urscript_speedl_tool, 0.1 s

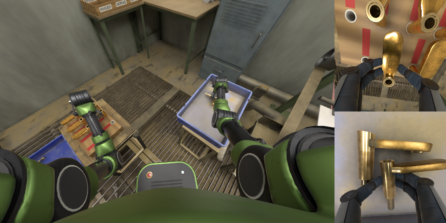R 412 782 639, -2 100 -6, -54 -6 -84, 21, tips 0 -23 144, 12 15 145, -12 15 146. L -473 649 383, 1 100 2, -82 0 57, 28, tips 0 23 145, 12 -23 146, -12 -21 146. Base. Head -4 58. Camera 1283, 0 85 53, 100 0 0

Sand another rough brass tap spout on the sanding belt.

speedl(in_tool([0.000, 0.000, 0.000, 0.00, 0.00, 0.00]), a=5) # right
rq_move(243) # right
set_thumb([0.000, 0.000, 0.000]) # right
set_index([0.000, 0.000, 0.000]) # right
set_middle([0.000, 0.000, 0.000]) # right
speedl(in_tool([0.000, 0.000, 0.000, 0.00, 0.00, 0.00]), a=5) # left
rq_move(229) # left
set_thumb([0.000, 0.000, 0.000]) # left
set_index([0.000, 0.000, 0.000]) # left
set_middle([0.000, 0.000, 0.000]) # left
set_base([0.000, 0.000, 0.00])
set_head([0.00, 0.00])
